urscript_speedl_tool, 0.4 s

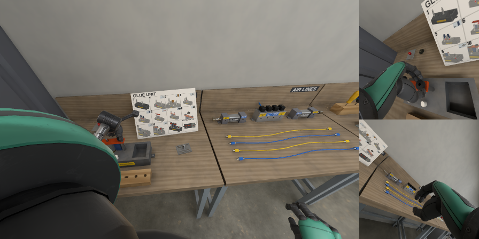R 343 484 118, 31 71 64, 12 -69 71, 19, tips 15 30 124, 24 64 125, 6 64 125, -10 40 66, -22 39 59. L -309 503 458, -1 100 0, 60 1 -80, 25, tips 15 -27 124, 24 -67 125, 6 -67 126, -10 -40 66, -21 -39 59. Base. Head 34 40. Camera 667, 0 64 77, 100 0 0

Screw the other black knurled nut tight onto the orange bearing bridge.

speedl(in_tool([0.000, 0.000, 0.000, 0.00, 0.00, 0.00]), a=5) # right
rq_move(203) # right
set_thumb([0.000, 0.000, 0.000]) # right
set_index([0.000, 0.000, 0.000]) # right
set_middle([0.000, 0.000, 0.000]) # right
set_ring([0.000, 0.000, 0.000]) # right
set_little([0.000, 0.000, 0.000]) # right
speedl(in_tool([0.002, 0.004, 0.004, -0.02, -0.01, 2.08]), a=5) # left
rq_move(241) # left
set_thumb([0.005, -0.049, -0.014]) # left
set_index([-0.002, 0.020, -0.005]) # left
set_middle([0.000, 0.021, -0.008]) # left
set_ring([0.000, 0.000, -0.008]) # left
set_little([0.001, -0.001, -0.007]) # left
set_base([0.000, 0.000, 0.000])
set_head([0.00, 0.00])
